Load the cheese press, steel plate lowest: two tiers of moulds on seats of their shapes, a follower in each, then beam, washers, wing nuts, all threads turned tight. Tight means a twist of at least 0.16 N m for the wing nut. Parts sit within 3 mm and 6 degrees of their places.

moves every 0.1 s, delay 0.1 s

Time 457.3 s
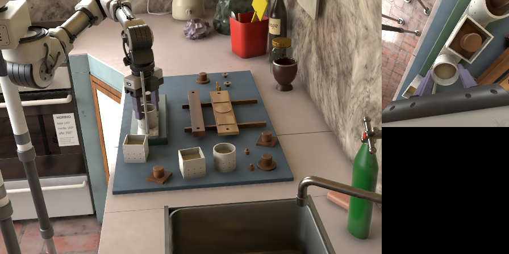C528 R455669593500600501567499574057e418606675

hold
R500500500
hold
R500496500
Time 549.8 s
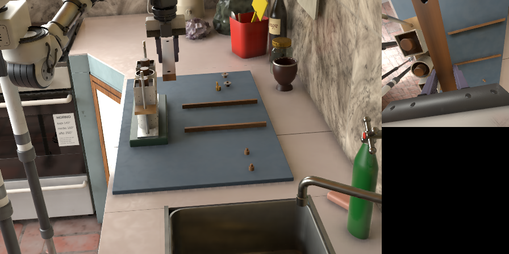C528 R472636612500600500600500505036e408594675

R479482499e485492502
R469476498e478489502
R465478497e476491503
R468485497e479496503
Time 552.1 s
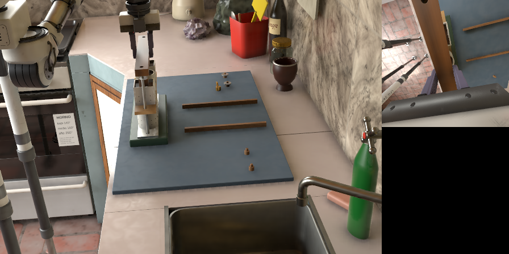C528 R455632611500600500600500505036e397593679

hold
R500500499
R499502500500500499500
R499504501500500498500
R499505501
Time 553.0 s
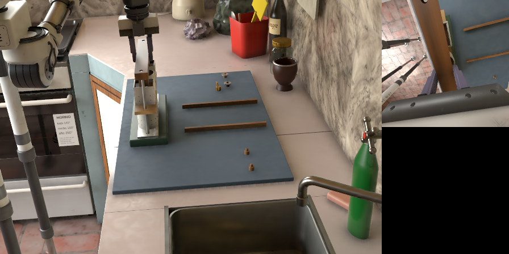C528 R454635611501600500600499505036e395594680

R500506500
R500505500
R500505500500500501500
R500505500500500502500
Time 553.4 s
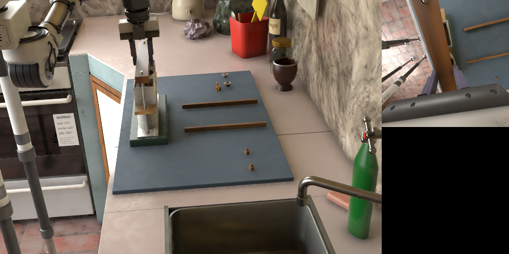C528 R454637611501600500600499505036e395595680

R500505500
R500505500
R500505500
R500505500
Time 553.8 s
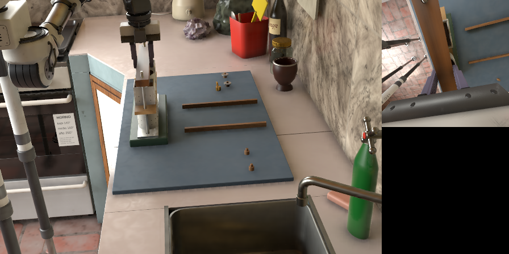C528 R454640611500600500600500505036e396596680

R500505500
hold
R500499500
hold
R500500500
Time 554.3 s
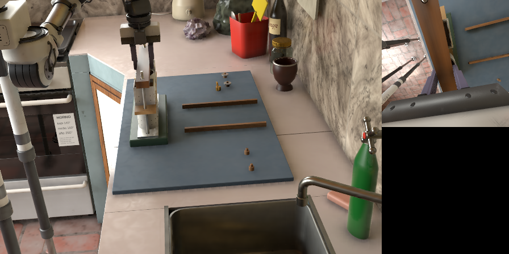C528 R454640612500600500600500505036e396596681

hold
hold
hold
R500500500500500500510
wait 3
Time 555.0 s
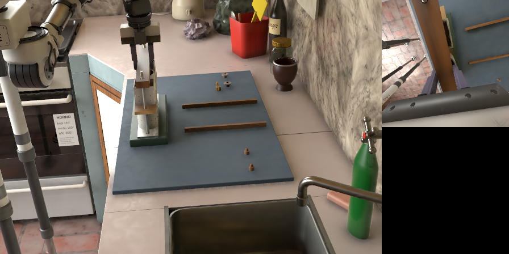C528 R454640611500600500600500505036e396596681

hold
hold
R500495500
R500485500
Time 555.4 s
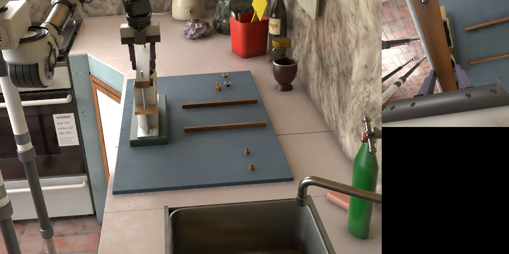C528 R454640612500600500600500505046e396596681

R507479507
R519479519e502496498
R530488530500500500491e505501499
R536502536e509508501
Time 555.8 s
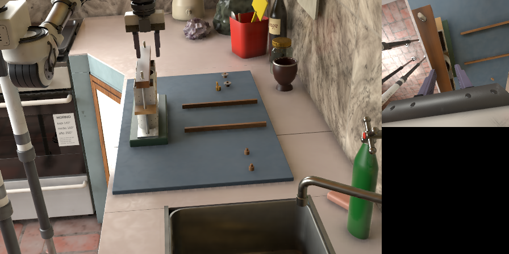C528 R462632618500600500600500505046e397595680

R538513537e511514503
R538518537e512515503
R537520537e513515502
R537521537e515515501
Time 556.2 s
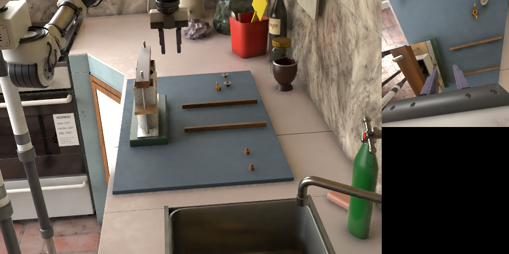C528 R476637632499600499600501505037e401600681

R537521537e515514500
R537521536e518514498
R537521536e521513496
R538522537e522513495
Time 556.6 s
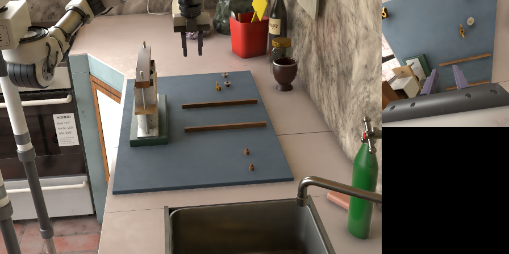C528 R494647649499600500600501505037e411607680

R537522537
R536524535
R535528533
R533533531
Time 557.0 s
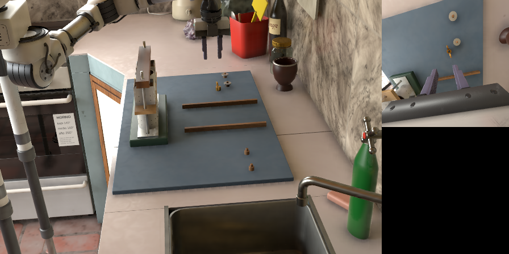C528 R510657664500600500600500505037e421614676

R526536525e520516491
R518536517
R510531510
R505522504
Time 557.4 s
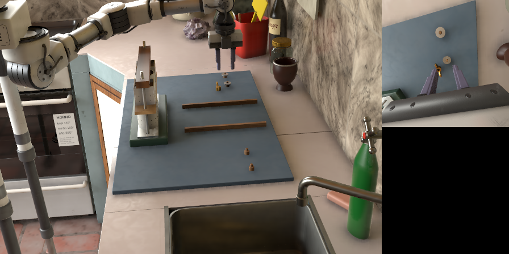C528 R518670672500600500600500505037e427620673

R501513501
R500505500
hold
hold
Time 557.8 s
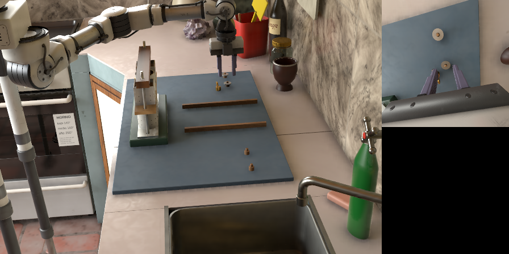C528 R519674673501600500600499505037e428623673

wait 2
R500509500
R501518499
R501520500
R500515500
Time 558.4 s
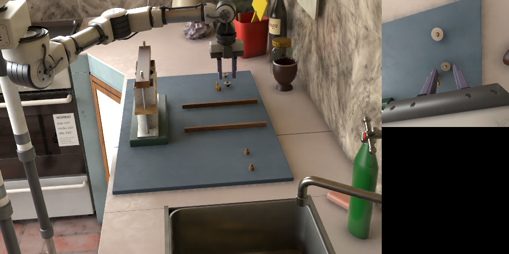C528 R519678673501600500600499505037e428626673

R499508500
hold
hold
R501500500501500500481
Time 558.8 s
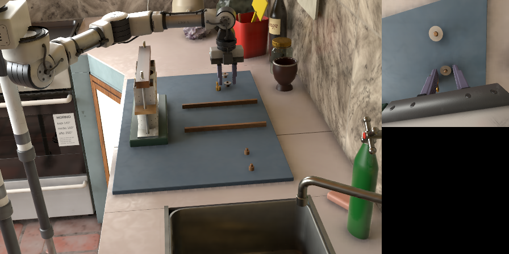C528 R519682673500600501600499505037e428628674

Re501495499
R500500500500500500500
hold
hold
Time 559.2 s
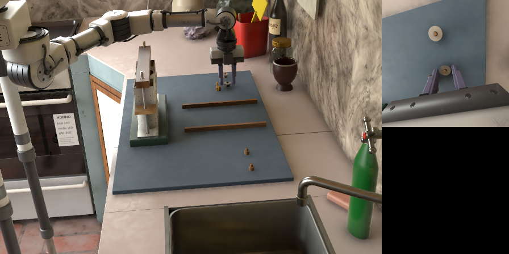C528 R519682673501600501600499505026e428627673

hold
hold
R500500500500500500492
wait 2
R499490499
R497478498
R489466495
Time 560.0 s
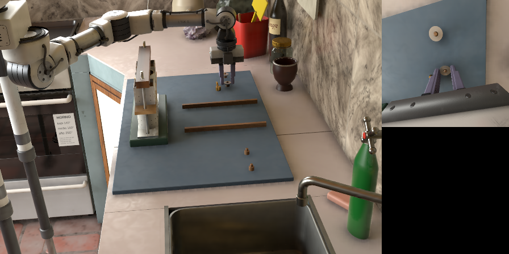C528 R519681673501600501600499505025e428626674

R479459490e482478509
R470458486e473476512
R465459484e470478512
R462463482e469480511
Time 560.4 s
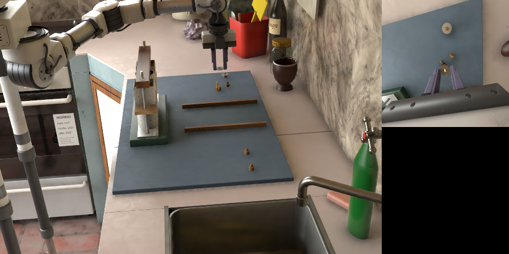C528 R509663668501600501600499505025e417615679

R460465481e470480509
R459467480e468482508
R458467480e469483506
R458467480e470483504
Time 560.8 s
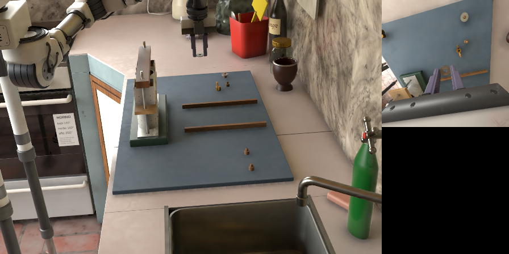C528 R492648660501600501600499505025e403607683

R458467480e471482502
R459467480e471483501
R458467480e472483499
R458469480e471486499
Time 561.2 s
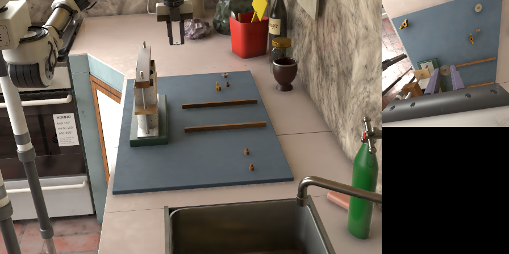C528 R474634652501600501600499505025e390600684

R458473480e472488498
R461484481e474493499
R467496484e477499501
R481506491e486504502
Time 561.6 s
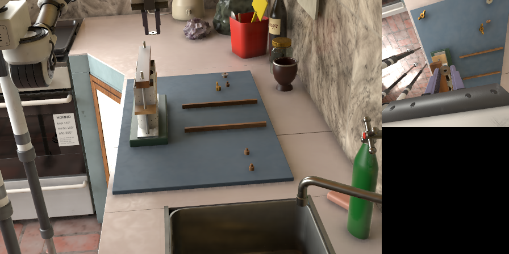C528 R458625645501600501600499505025e381597683

R493511496e494506502
R499509499
hold
hold
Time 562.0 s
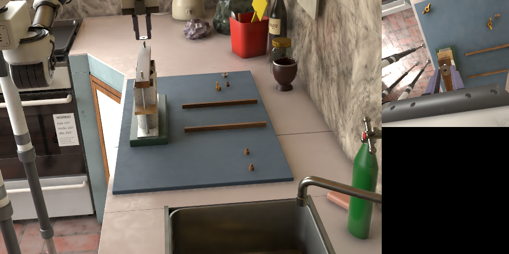C528 R453628643500600500600500505025e377599684

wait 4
R500501500
R500502500
R501504500
R501505500
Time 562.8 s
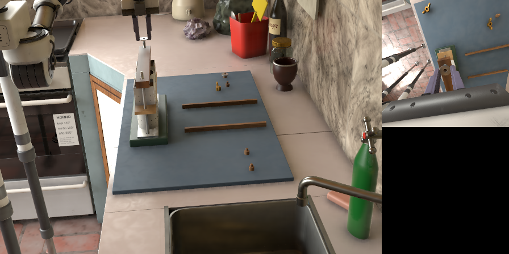C528 R453629643500600500600500505025e377599684

R500506500
R500506500
R500507500
R500506500
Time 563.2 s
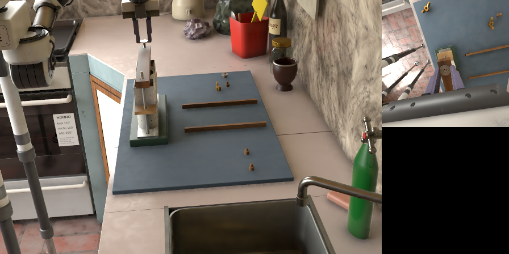C528 R453632643500600500600500505025e377601685

R500505500
R500505500
R500506500
R500506500
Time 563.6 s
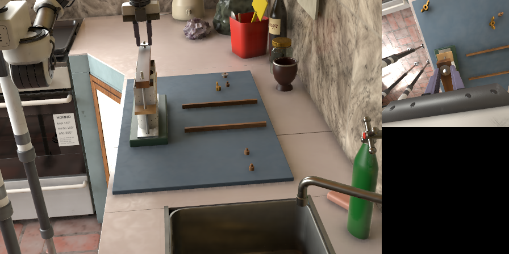C528 R453634643500600500600500505025e377602685

R500506500
R500505500e499499500
hold
hold
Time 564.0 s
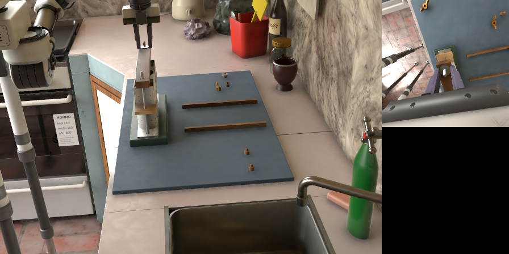C528 R453636643500600500600500505025e377602686

hold
R500500500
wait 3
R500500500500500500510
hold
hold
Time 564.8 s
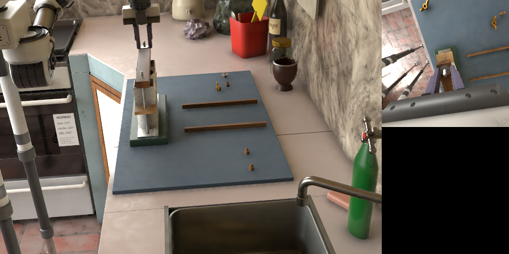C528 R453636643500600500600500505025e376602686

hold
hold
R500491500
R501481501
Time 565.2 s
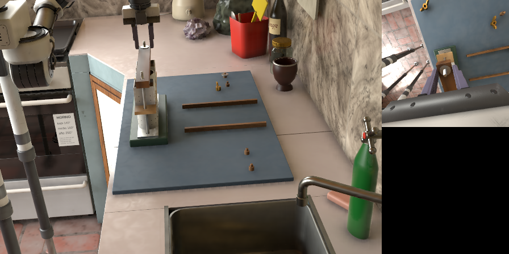C528 R453636643500600500600500505035e376602686

R510477508500495500500
R521479517500490500509e512485494
R531493525500486500500e516488495
R536510529500483500500e520498498
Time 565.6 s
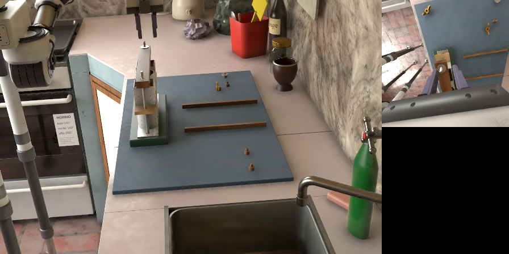C528 R457627646500600500599500512035e379597684

R538521531500482500500e522503499
R539526531501482500500
R538527531501482499500
R538527531501482499500
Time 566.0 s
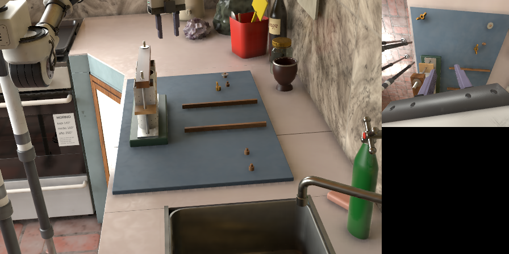C528 R476635660499600500592501540044e392599683

R538527531500482499500e528510498
R539527530500482499500e530510496
R538527531501482499500e532512495
R538527531501482500500e534515493
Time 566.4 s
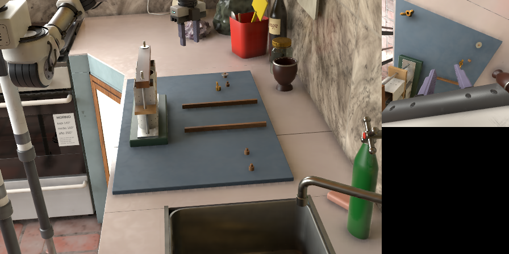C528 R490644671500600500580500560044e401603682

R538528530501482500500e536515490
R538529529501482499500
R535531528501484499500
R531533525501486499500
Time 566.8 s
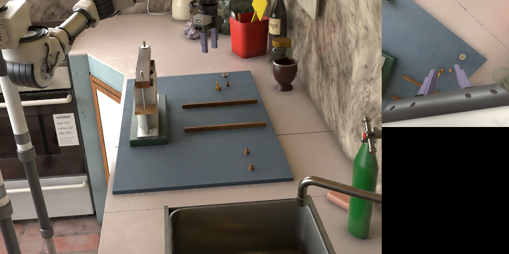C528 R507656684500600500561500579044e417609677

R523535519501489499500
R516533512500492499500
R508526507
R503518503501499500500
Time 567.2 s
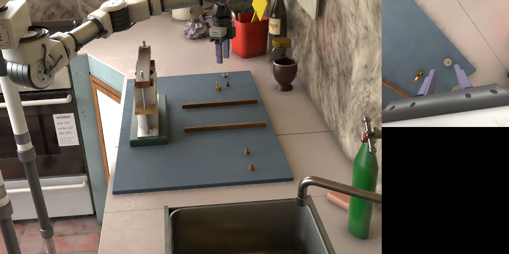C528 R517669692501600500547499588044e429619672

R501509500
R501503499
hold
hold
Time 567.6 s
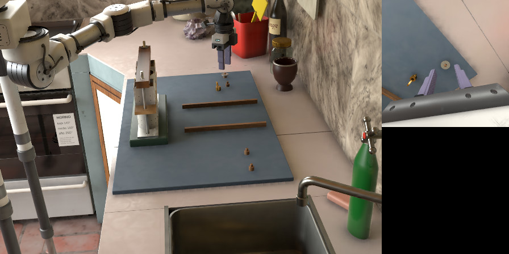C528 R518674693500600501546499589044e430621671

hold
R500509500e499502501
R500518500e498504501
R500520500
R500515500
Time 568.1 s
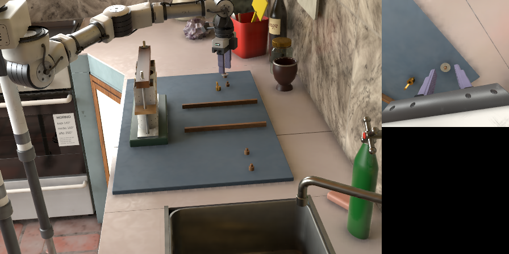C528 R518680693501600501546499589044e429623672

R500508500
hold
hold
R500500500500500499473
hold
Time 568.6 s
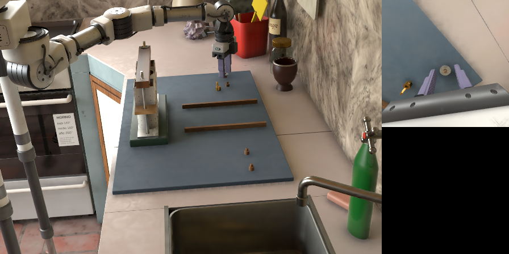C528 R518682693501600501546499589044e429624672

R500500500
hold
hold
hold
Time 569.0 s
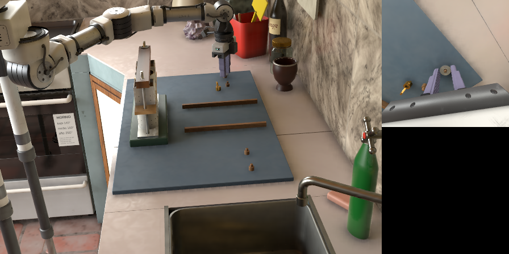C528 R518682693501600501546498589025e429624672

hold
hold
R500490499
R498478496
R492468486
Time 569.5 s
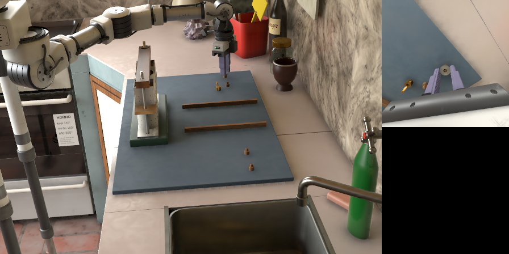C528 R518679693501600501546498589024e429624672

R486464475
R482465465e476476510
R479469458e476474508
R477474455
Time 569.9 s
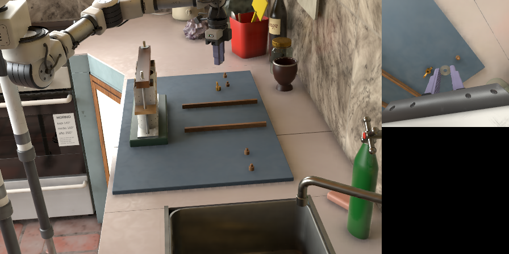C528 R512665681502600502546498589024e421615676

R476477453
R476478453
R475478453e485481501
R475478453e486480499
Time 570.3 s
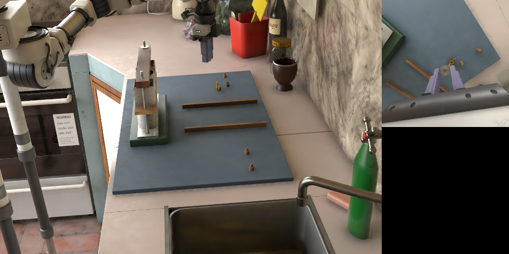C528 R501655662502600502546498589024e412607679

R476478452e489482498
R476479452e492484497
R476479453
R475478453e501497498
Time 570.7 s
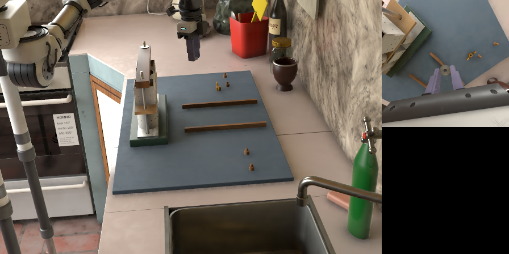C528 R490646641501600501546498589024e407599678

R475478453
R476479453
R476478452499500501500
R476478452e510490491
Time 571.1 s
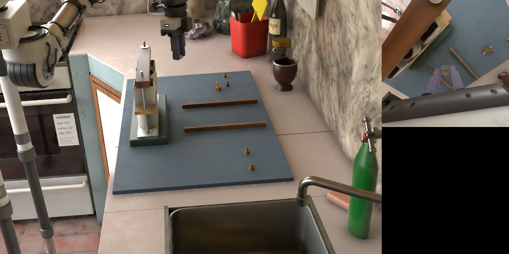C528 R479637622501600501546499589024e407596677

R476479452e515495491
R476479453
R476479452e519492486
R475481452e523494484
